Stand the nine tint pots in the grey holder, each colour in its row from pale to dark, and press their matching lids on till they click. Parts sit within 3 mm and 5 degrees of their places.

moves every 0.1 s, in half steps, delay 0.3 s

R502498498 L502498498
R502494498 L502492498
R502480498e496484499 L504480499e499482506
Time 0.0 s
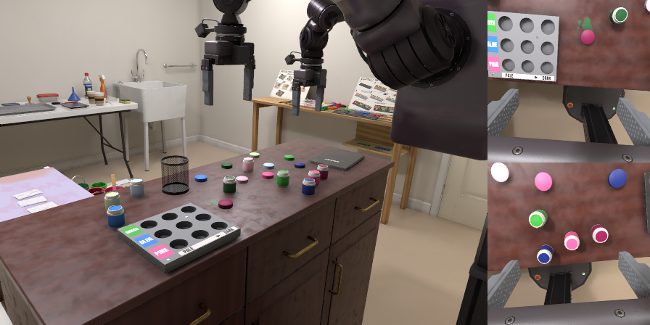C519 R552551523500600500571500570110e624465533 L493533454500600500571500571110e507452381

R504466499e496468501 L504466499e498466508
R504462499e496462501 L502462498e496460507
R504472499e494472501 L504472499e496472507
Le498486508
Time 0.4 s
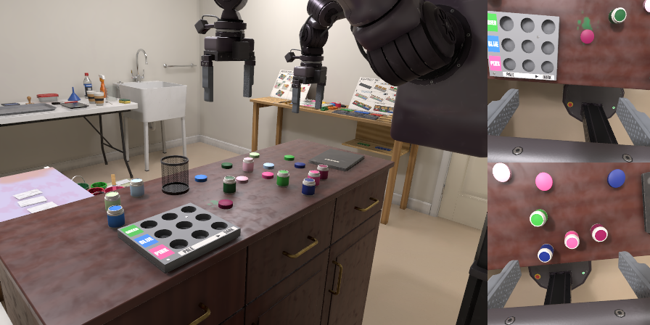C519 R552548523501600500571500570110e624463533 L493530454500600500571500571110e507451381

hold
hold
hold
R502496498 L502496498
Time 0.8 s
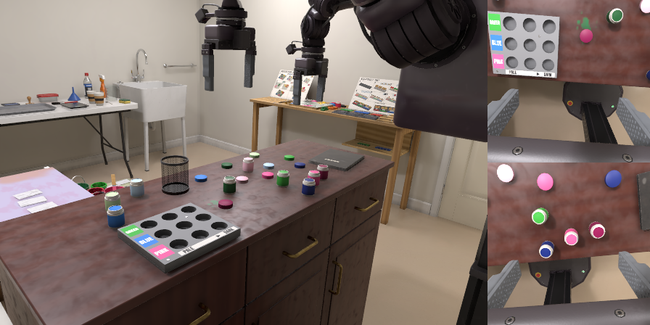C519 R552543523501600500571500570110e624457533 L493526454500600500571500571110e507444381

R504500499500500500460
R512522502500496500460e502502502
R523548507500494500460e509512508
R530566512500494502500e513526517
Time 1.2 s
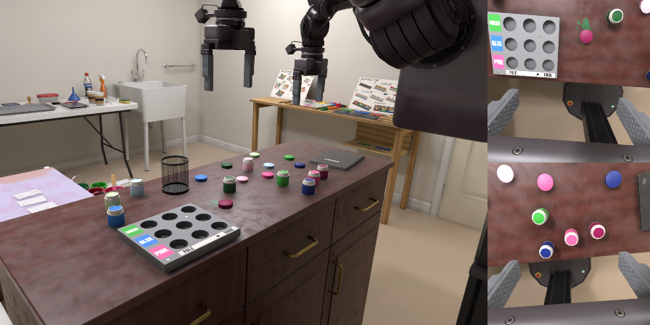C519 R552543523501600500571500570110e624457533 L493526454500600500571500571110e507444381

R536576513500492502460
R540580514500492500467
R540584514502492500500
R536584512502492502500
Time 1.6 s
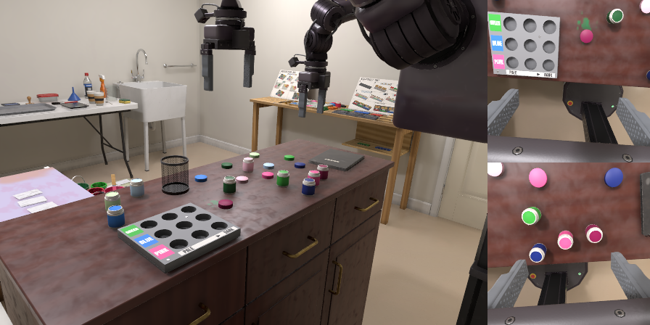C519 R557555525500600500568500574086e626460535 L493526454500600500571500571110e507444381

R536582512500494502500e521568525
R534576513500494500500
R532572513500492500500
R523560507500492500500e508540510
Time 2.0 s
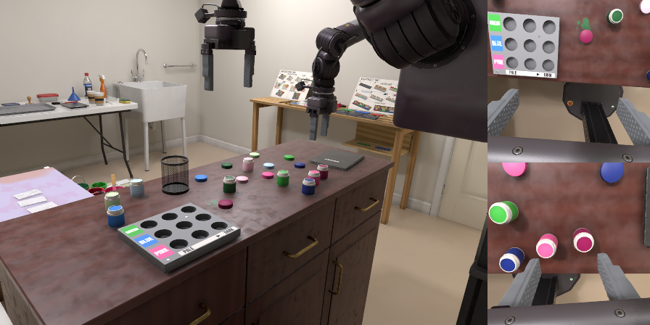C519 R565574528500600500563500578060e630469540 L493526454500600500571500571110e507444381

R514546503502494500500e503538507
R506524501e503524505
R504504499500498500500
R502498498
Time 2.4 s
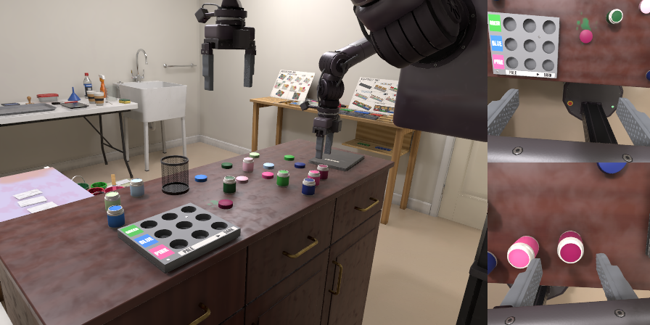C519 R571589530500600500559500581060e633481543 L493526454500600500571500571110e507444381

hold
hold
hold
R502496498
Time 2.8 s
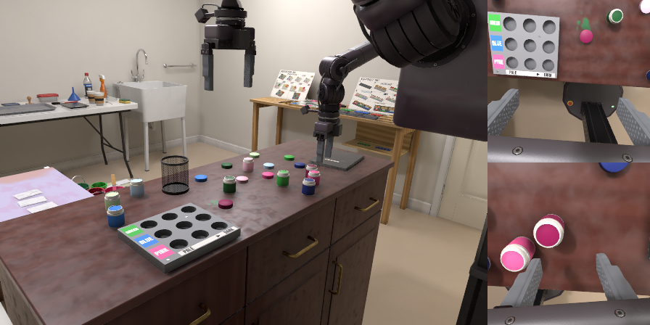C519 R571591530500600500557500582060e634484544 L493526454500600500571500571110e507444381

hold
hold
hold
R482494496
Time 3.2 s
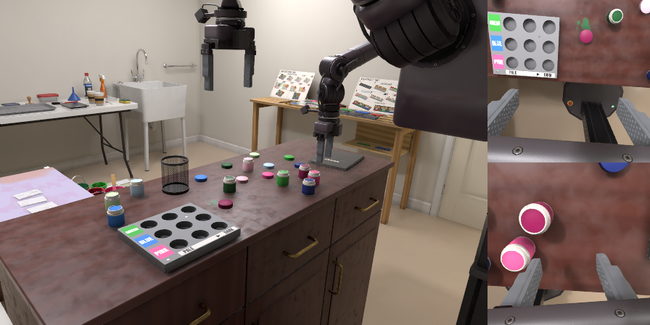C519 R571591530500600500557500582060e634484544 L493526454500600500571500571110e507444381

R460492496
R450492496
R448492495
R456502497500500502500
R468510498
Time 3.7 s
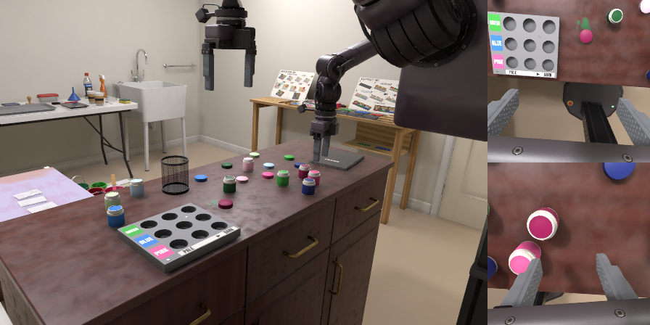C519 R567590530500600500558500582060e630484543 L493525454500600500571500571110e507444381

R486508499
R498502500
hold
hold
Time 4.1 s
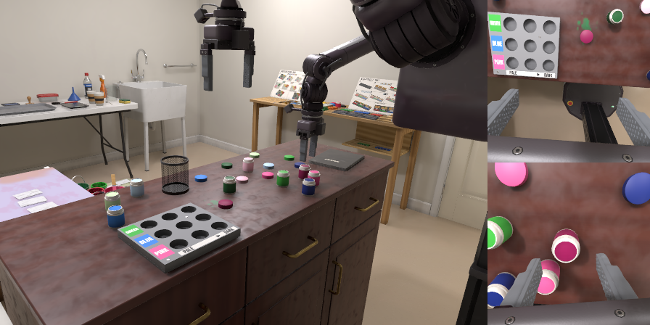C519 R556590530500600500558500582060e622486541 L493526454500600500571500571110e507444381

hold
hold
R500522498
R500542498e479520494
R502546498
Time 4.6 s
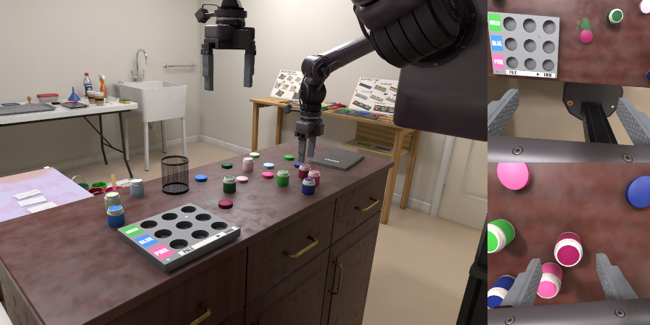C519 R556591530499600500558501582060e621486541 L493526454500600500571500571110e507444381

R502536500
R502524498
R502512498500500500460
R502506498500500500460
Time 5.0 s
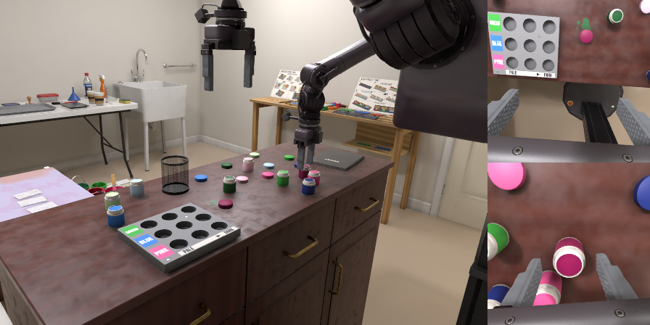C519 R556598530499600500558500582060e619489541 L493526454500600500571500571110e507445381

R502502498500500500460
hold
R502500500
R502500500500500500460
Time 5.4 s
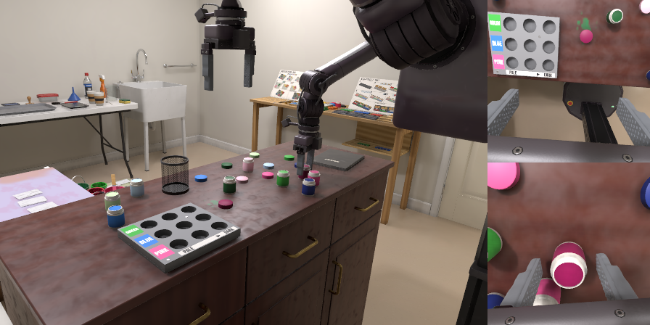C519 R556602530500600500558500582060e618492540 L493526454500600500571500571110e507444381

R502498498500500500463
hold
hold
R502476498
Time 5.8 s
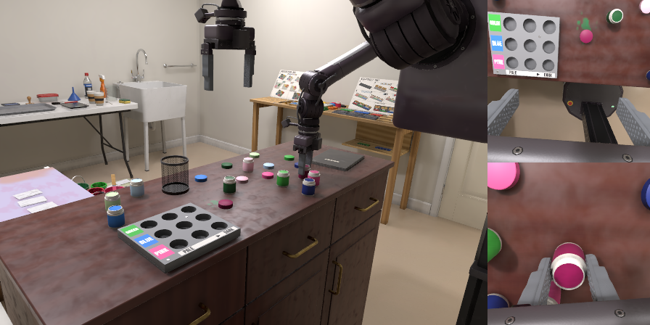C519 R556602530500600500558500582037e617492540 L493526454500600500571500571110e507444381

R502454498
R502442498
R502440498e506464499
R502446498500500500500
R502458498
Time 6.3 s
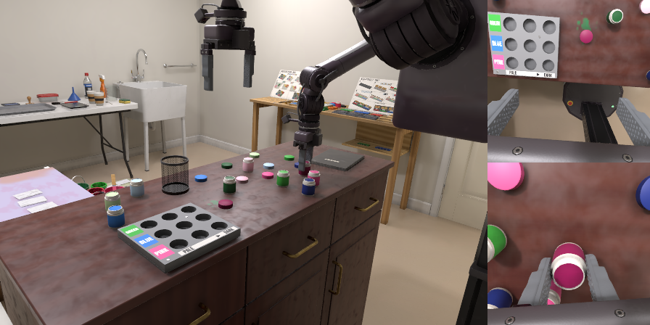C519 R556598530500600500558500582037e619490541 L493526454500600500571500571110e507444381

R502476498
R502492500
hold
hold
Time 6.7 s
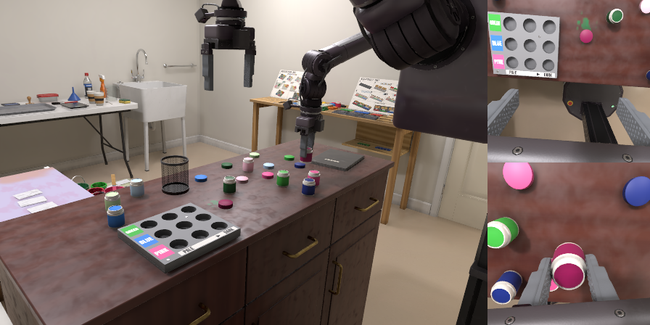C519 R556586529499600500558500582037e622483541 L493526454500600500571500571110e507445381

hold
hold
hold
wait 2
B500502503
